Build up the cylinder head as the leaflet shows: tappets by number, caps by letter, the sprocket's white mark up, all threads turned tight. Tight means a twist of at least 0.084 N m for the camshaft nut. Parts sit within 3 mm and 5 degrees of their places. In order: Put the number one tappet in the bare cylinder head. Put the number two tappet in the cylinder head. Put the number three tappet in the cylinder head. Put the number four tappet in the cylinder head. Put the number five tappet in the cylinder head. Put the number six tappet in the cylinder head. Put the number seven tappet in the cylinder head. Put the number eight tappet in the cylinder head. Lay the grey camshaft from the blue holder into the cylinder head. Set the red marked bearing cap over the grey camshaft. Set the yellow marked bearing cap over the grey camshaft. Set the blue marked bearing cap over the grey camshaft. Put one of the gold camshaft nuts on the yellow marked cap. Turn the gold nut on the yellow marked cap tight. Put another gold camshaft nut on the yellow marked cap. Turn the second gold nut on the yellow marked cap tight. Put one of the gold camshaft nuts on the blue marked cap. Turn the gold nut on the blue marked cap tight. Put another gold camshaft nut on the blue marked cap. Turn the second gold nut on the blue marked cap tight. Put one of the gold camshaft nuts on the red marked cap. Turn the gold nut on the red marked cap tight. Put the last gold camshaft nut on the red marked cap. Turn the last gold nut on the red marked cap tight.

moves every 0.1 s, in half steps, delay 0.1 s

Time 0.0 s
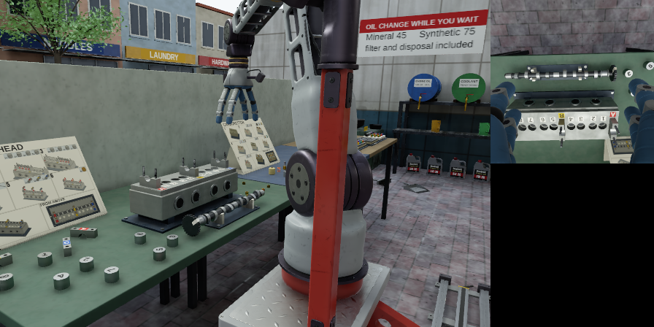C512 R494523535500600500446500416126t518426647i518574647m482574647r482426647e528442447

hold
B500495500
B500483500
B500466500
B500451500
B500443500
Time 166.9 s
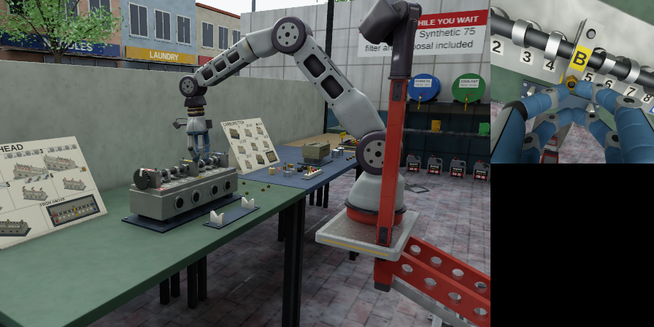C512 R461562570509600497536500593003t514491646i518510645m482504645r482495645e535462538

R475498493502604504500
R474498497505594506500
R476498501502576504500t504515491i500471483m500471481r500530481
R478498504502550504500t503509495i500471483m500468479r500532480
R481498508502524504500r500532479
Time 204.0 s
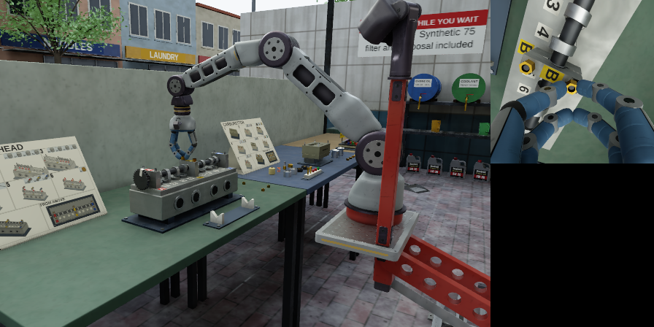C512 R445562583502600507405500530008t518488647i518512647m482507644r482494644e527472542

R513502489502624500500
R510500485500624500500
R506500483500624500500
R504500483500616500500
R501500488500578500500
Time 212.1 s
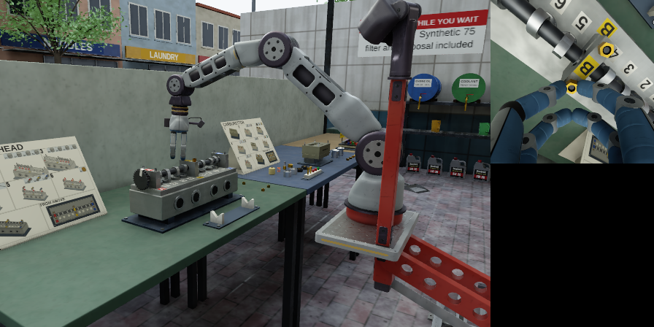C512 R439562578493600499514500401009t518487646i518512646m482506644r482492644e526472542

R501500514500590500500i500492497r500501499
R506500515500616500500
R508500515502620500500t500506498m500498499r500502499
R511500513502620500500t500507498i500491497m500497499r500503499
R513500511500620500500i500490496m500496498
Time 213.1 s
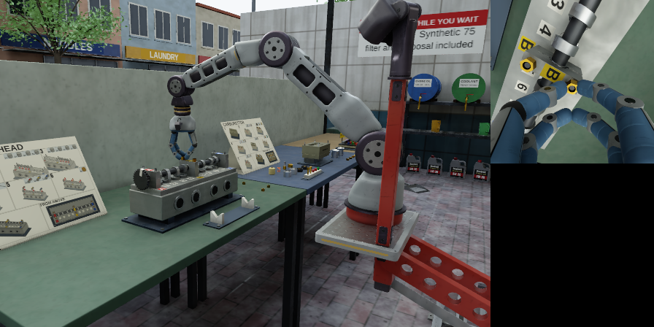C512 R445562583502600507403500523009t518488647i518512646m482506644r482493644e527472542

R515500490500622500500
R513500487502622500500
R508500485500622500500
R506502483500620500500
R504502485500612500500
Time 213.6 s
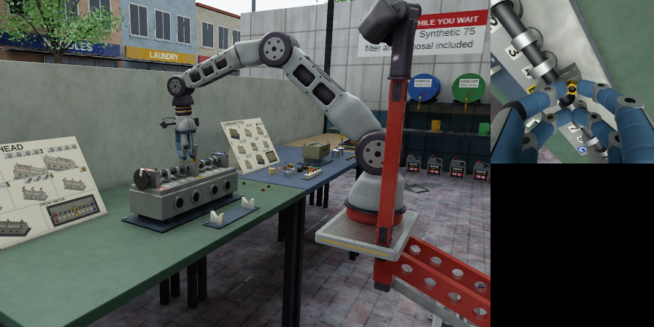C512 R448562580507600502471500596009t518488647i518512646m482506644r482493645e527472542

R501500490500574500500
R500500496500532500500
hold
hold
R499500506500452500500t501505498i499492498m500497499r500502499
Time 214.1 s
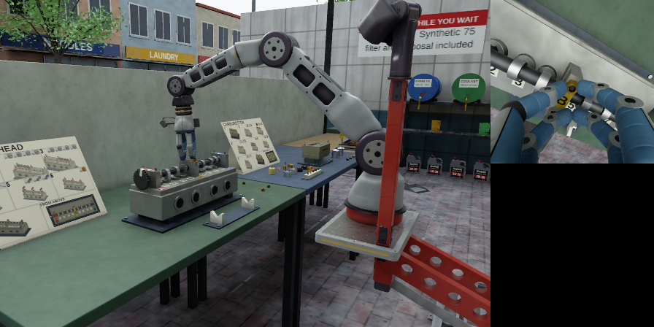C512 R448562579507600500504500600009t518488647i518512646m482506644r482493645e527472542

R497500512500404500500t500502499i500497499m500499499r500501499
R494500515500376500500t500499500i500501500m500501500r500499500
R490500515500374500500
R487500513500372500500t500499500i500501500m500501500r500499500
R487500511500380500500t500501500i500499500m500503502r500497502
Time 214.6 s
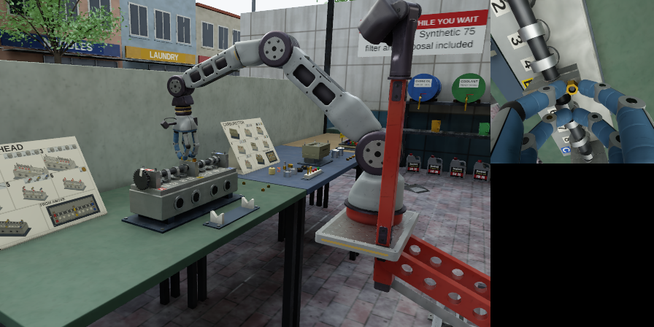C512 R446562582504600506420500561013t518486647i518514647m482507644r482492645e527472542

R493500507500422498500t500504499i500495499m500501501r500500501
R496500502500466500500t500508497i500490496m500495498r500505498
Rt500507497i500490496
R500500498500508500500t500504498i500495498m500498499r500502499
R506500497500550500500t500503499m500500501
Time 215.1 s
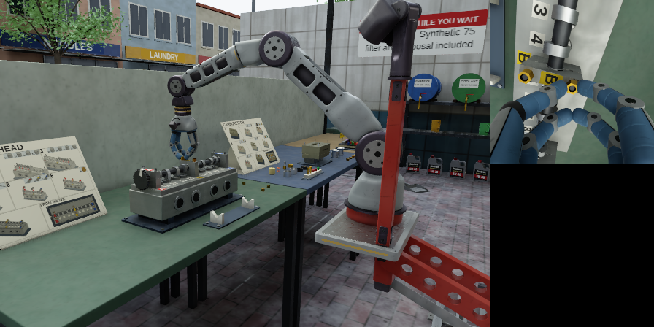C512 R445562583502600507405500531010t518487646i518513646m482506644r482493644e527472542

R511500493500594500500r500500501
R513500489500620500500i500496499
R510500485500626500500
R508500483500628500500t500504498i500495498m500498499r500502499
R504500483500620500500t500505498i500493497r500503498
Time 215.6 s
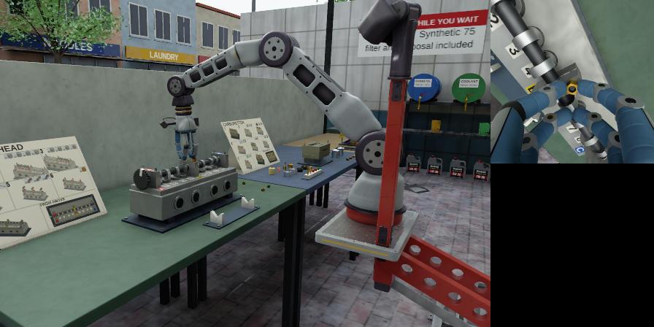C512 R448562580506600502470500595010t518487646i518514647m482507645r482492645e527472542

R501500490500578498500t500505498i500492497m500497498r500504498
R500500496500532500500t500506498i500491497m500496498r500504498
R500500500500506500500t500505498i500492497m500497498r500503499
Ri500494497m500498499r500502499
Rt500503499i500496498m500501500r500499500
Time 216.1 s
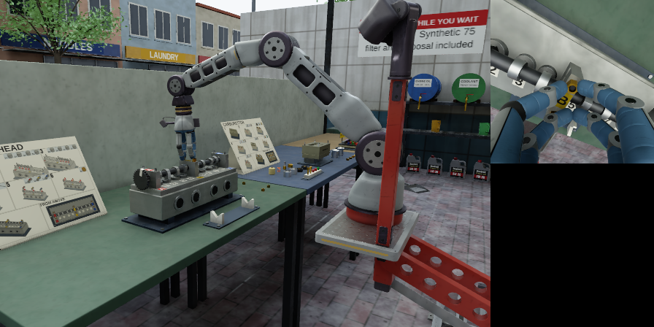C512 R448562579507600500504500600009t518488646i518513646m482507645r482493645e527472542

R500500504500474500500t500502499i500498499m500500501r500499500
R499500510500428500500t500501500i500500501m500499500r500501500
R498500514500390500500t500499500m500499500r500501500
R494500517500376500500i500501500m500501499r500499500
R490500515500376500500t500499500
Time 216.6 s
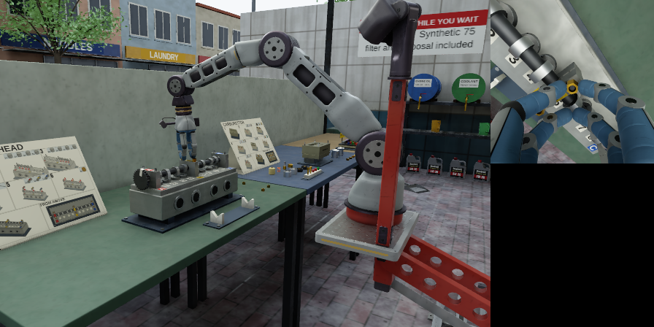C512 R447562582506600504444500583013t518486647i518515647m482507645r482492645e527472542

R485500512498376500500t500499500i500501500m500502500r500498500
R485500508498374500500t500496499i500504499m500504500r500496500
R484500504500374500500i500503500
R484500500500374500500t500498500i500501500m500506501r500495501
R482500498500374500500m500506501r500495501
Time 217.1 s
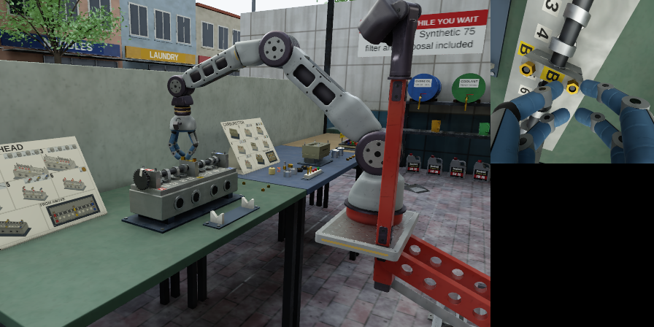C512 R443562583499600507400500490020t518482646i518518646m482512645r482488645e527472542

R483500496498374500500m500505501r500495501
R485500490498374500500m500503501
R489500487500374500500m500502501r500498501
R490500485500374500500
R494500485500374500500i500501500
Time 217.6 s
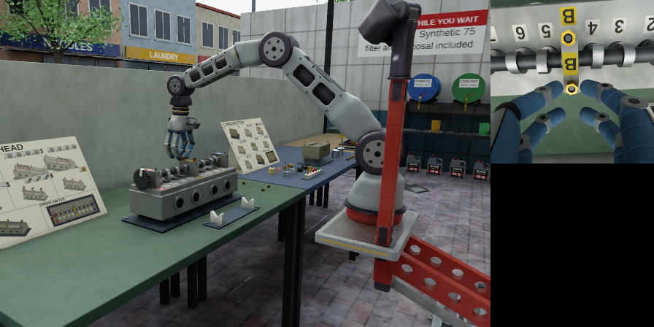C512 R440562581494600503462500407018t518483647i518517647m482517646r482483647e527472542

R498500482498374500500
R500500486498400500500t500503500i500496500m500497500r500504500
R501500492500446500500t500505500i500495500m500495500r500505500
Rt500505500i500495500r500505500
Rt500505500i500495500m500495500r500505500
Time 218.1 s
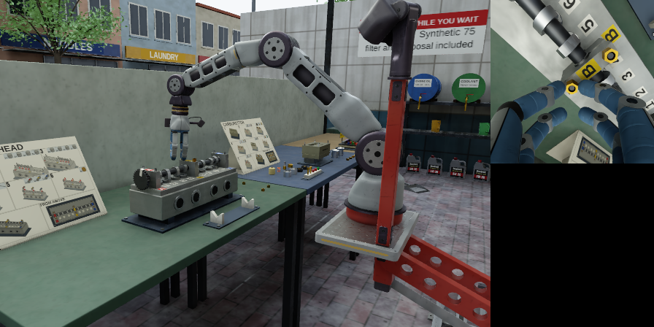C512 R440562578494600498528500404012t518486647i518514647m482513646r482487647e527472542

Rt501500500i500495500m500495500r500505500
Ri500499500m500495500r500506500
Rt500500499m500495500r500506500
Ri500500499m500495500r500505500
Rt500506497i500490496m500494497r500507496
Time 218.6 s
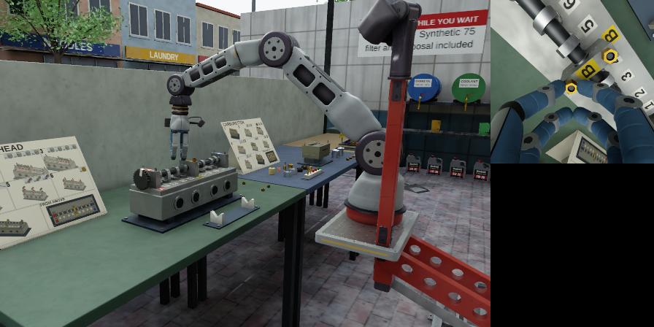C512 R440562578494600498528500404011t518486647i518513647m482507647r482494647e527472542

Rt500515494i500477490m500481490r500519489
Rt500523489i500466481m500471481r500530480
Rt500524487i500465478m500469478r500531478
R498500504500526500500t500524487m500469479r500531479
R499500510500570500500m500470480
R500500516500606500500
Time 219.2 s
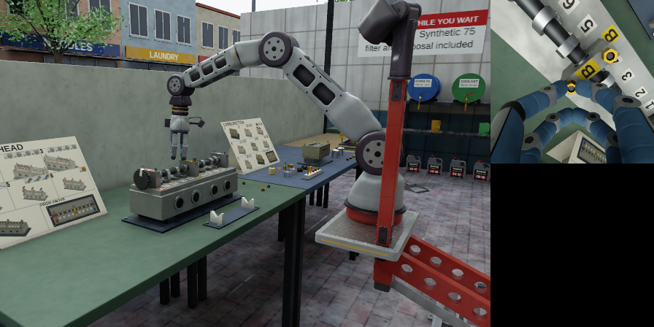C512 R439562578494600499517500401007t519488646i518511646m482505645r482496645e527472542

R504500518500620500500
R508500517502624500500
R512500515502624500500
R509500511502598500500
R507500505500552500500
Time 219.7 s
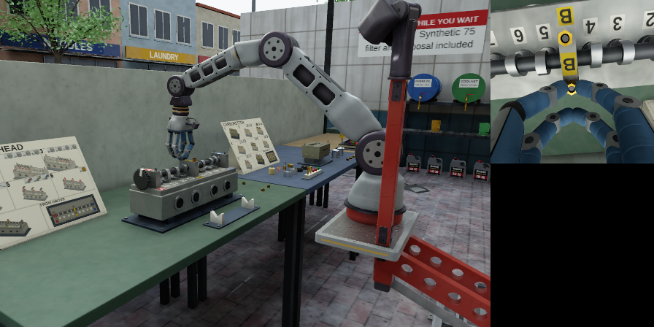C512 R441562582496600505424500435006t519489646i518511646m482505645r482496645e527472542

R502500502500516500500
hold
hold
R506500503500548500500
R515500504500596500500
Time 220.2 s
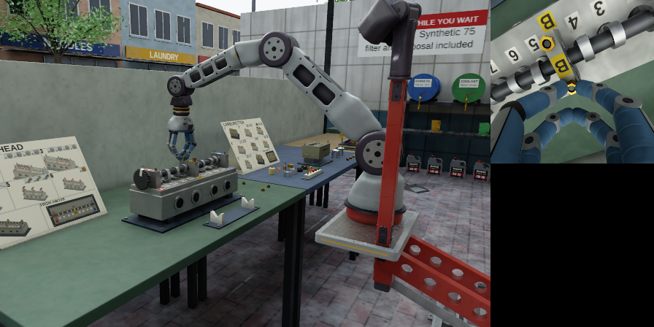C512 R441562583496600506415500447006t519488646i518511646m482505645r482496645e527472542

R519500504500624500500
R518500500502622500500
R516500498502602498500
R512500497500576498500
R506500499500542500500
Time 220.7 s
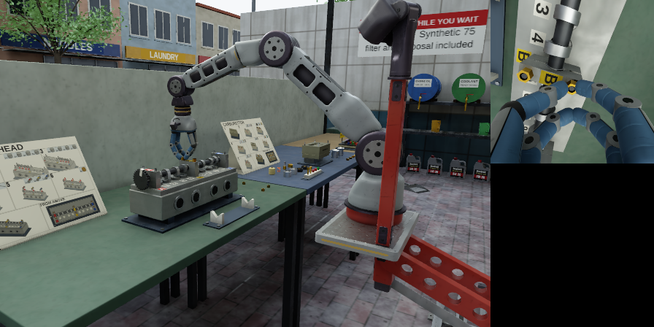C512 R445562583503600507407500538007t518488646i518511646m482505645r482496645e527472542

R504500500500518500500
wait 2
Rt501518491i499473485m500477486r500524485
Rt500506497i500490496m500491496r500509496
Rt500499500i500500501m500500501r500500501
Ri500501500m500501500r500499500
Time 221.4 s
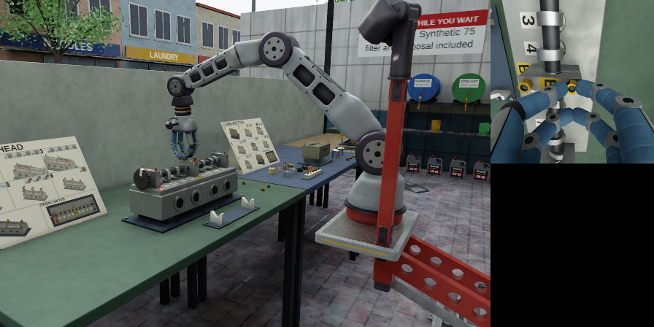C512 R446562583503600506413500550008t517488646i518512647m482506646r482495646e527472542

Rt500499500
Ri500500499m500500499r500500499
Rt500497499i500502499m500502499r500498499
Rt501494500i500505499m500508500r500492500
Ri500506500m500509501r500489501
Ri500504500m500508501
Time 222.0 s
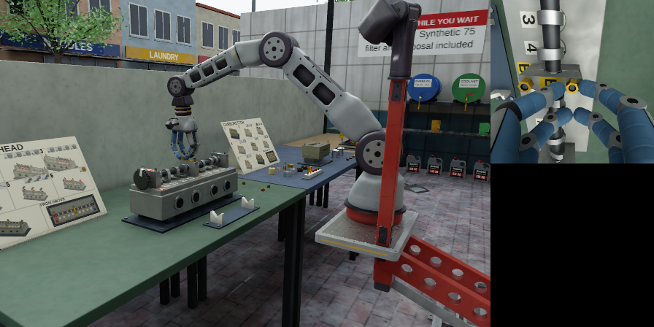C512 R446562583504600506413500549018t518482646i518516646m482512645r482490646e527472542

R500498500t500500501i500501501m500505501
R504486498
R511474493i500499500
R534474478r500499500
R551486466
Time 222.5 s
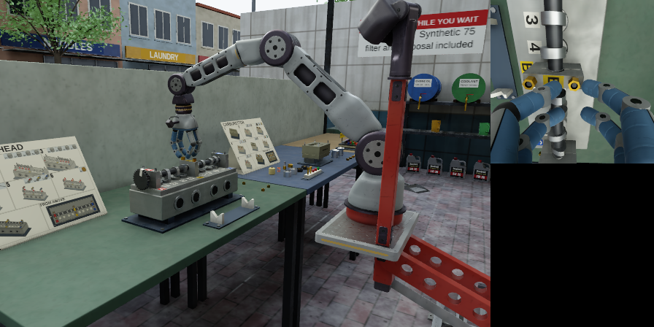C512 R447559582504600506413500549021t518481647i518519647m482518647r482482647e530468541

R553504466
R537520474
R521518486
hold
hold
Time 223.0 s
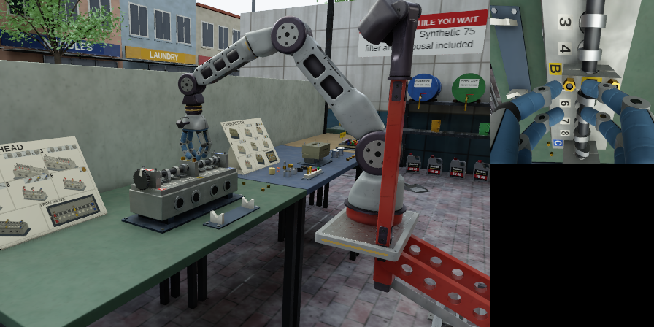C512 R457561576503600506413500549021t518481647i518518646m482518647r482482647e536462537

hold
R506500497500542500500
R511500493500582500500
R511504489500606500500
R509510487500600500500t500503500i500499500m500498500r500502500
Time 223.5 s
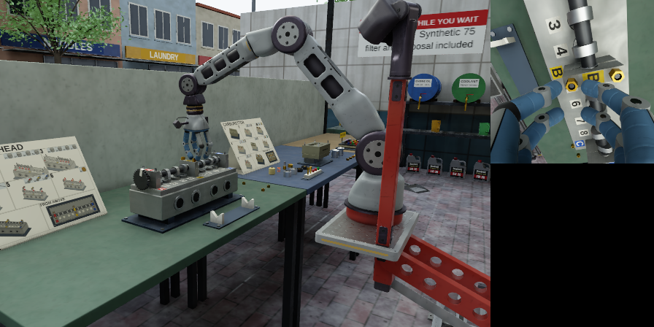C512 R458561575506600504443500582021t518481647i518518646m482518647r482482647e536462537

R505510491500566500500t500506500i500495500m500495500r500505500
R502504496500528500500r500505500
Rt500506500i500495500m500495500r500505500
Rt500506500i500495500m500495500r500506500
Rt500501499i500498500m500495500r500505500
